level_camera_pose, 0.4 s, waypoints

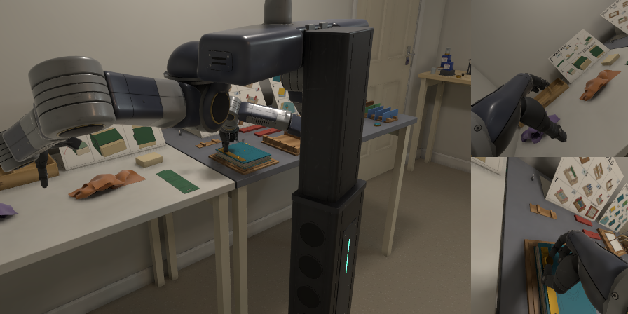R -51 542 1407, -1 100 6, -10 -6 99, 8, tips 16 30 107, 18 62 107, 7 45 63, -10 43 56, -22 42 51. L -479 360 872, -20 84 51, 30 55 -78, 96, tips 15 12 123, 21 -106 124, 4 -106 125, -13 -107 122, -28 -104 102. Base. Camera 583, -1 38 93, 100 2 0
R487636602499600506490494599008t500500500i500500500m500500500r500500500l500500500 L380590468480584551530555422096t500500500i500500500m500500500r500500500l500500500 B500500500

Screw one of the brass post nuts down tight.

R487636602498600505453495588016t500495501i500505500r500499500l501499501
